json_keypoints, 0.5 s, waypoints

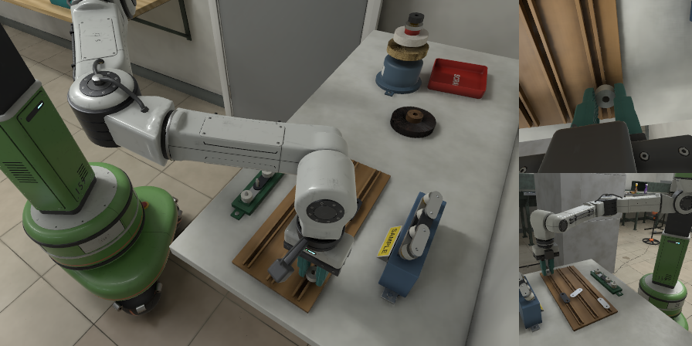R 777 -472 40, 0 0 -100, 87 -49 0, 22. Base. Camera 728 -751 593, -8 68 -73, 100 7 -5
{"arm": {"points": [777.4, -471.9, 159.6, 758.8, -461.5, 39.6, 795.6, -482.4, 39.6]}, "base": [0.0, 0.0, 0.000]}

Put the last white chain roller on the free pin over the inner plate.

{"arm": {"points": [749.7, -420.1, 196.1, 741.0, -414.7, 76.1, 758.3, -424.7, 76.1]}}
